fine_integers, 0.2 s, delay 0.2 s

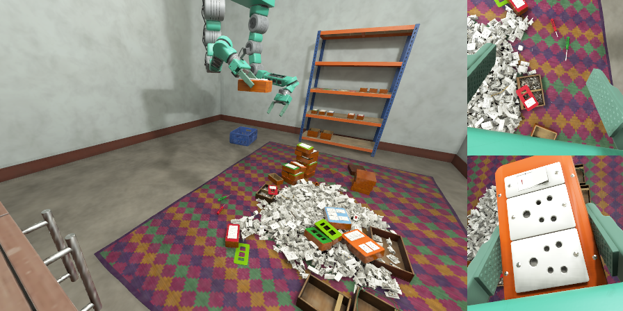R 438 -401 924, 74 14 -65, 20 -98 1, 80. L 339 13 725, -13 -58 -80, -97 23 -1, 104. Base. Camera 984 -1215 975, -58 71 -39, 77 64 3
43804,-40051,92417,-27758,-2837,-12741,8013,33883,1277,72536,16067,-20393,5391,10400,0,0,0

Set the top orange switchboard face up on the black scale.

43889,-40134,92538,-27750,-2844,-12761,6243,33993,1181,72572,16064,-20398,5397,10400,4162,-8927,-10
